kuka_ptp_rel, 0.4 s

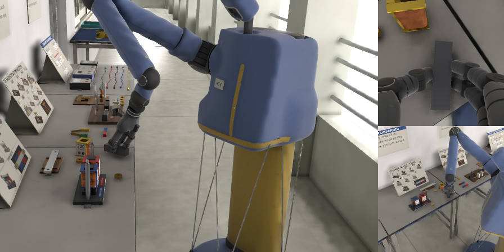R joints 123 21 -135 137 -74 -1 -5, 552 -253 42, 14 -42 -90, -95 -32 1, 24, tips 0 -22 175, 15 24 178, -15 24 178. Torso joints 627. Base. Camera 1590 1278 780, -65 -69 -33, -74 68 4

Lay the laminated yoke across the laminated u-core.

PTP_REL {A1 4.02, A2 0.27, A3 3.35, A4 2.49, A5 0.15, A6 -1.01, A7 -11.73}
GRIP(8.6)
